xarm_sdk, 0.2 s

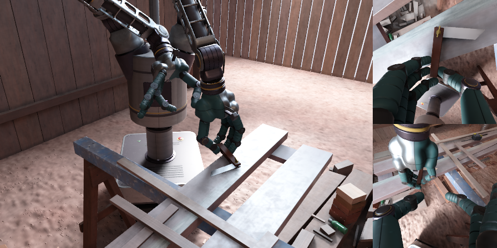R 644 99 911, 73 26 -63, 32 -95 -1, 62, tips 0 -47 223, 37 164 207, 0 44 225, -37 163 207. L 747 231 788, -4 17 -99, 38 -91 -17, 18, tips 0 22 231, 37 -21 234, 0 -24 235, -37 0 229. Camera 1734 4 1393, -89 9 -45, 10 100 0
right.set_servo_cartesian([644.0, 98.9, 911.1, -178.9, -51.0, 17.9])
right.set_gripper_position(263)
right.move_thumb(0.0, -46.8, 222.5)
right.move_index(36.8, 163.9, 206.9)
right.move_middle(0.0, 43.8, 225.1)
right.move_ring(-36.8, 163.4, 207.5)
left.set_servo_cartesian([746.6, 230.7, 788.3, -170.3, -1.6, 22.6])
left.set_gripper_position(74)
left.move_thumb(0.0, 21.8, 231.1)
left.move_index(36.8, -20.8, 233.6)
left.move_middle(0.0, -24.1, 234.5)
left.move_ring(-36.8, 0.2, 228.9)

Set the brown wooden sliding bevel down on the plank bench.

right.set_servo_cartesian([644.2, 98.9, 911.1, -178.9, -51.0, 17.9])
right.set_gripper_position(265)
right.move_thumb(0.0, -46.9, 222.5)
right.move_index(36.9, 163.6, 207.0)
right.move_middle(0.0, 43.4, 224.5)
right.move_ring(-36.9, 164.2, 206.9)
left.set_servo_cartesian([746.4, 229.9, 784.1, -170.5, -2.0, 22.6])
left.set_gripper_position(10)
left.move_thumb(0.0, 4.0, 224.4)
left.move_index(36.9, -9.0, 228.7)
left.move_middle(0.0, -1.6, 225.1)
left.move_ring(-36.9, 0.6, 228.8)
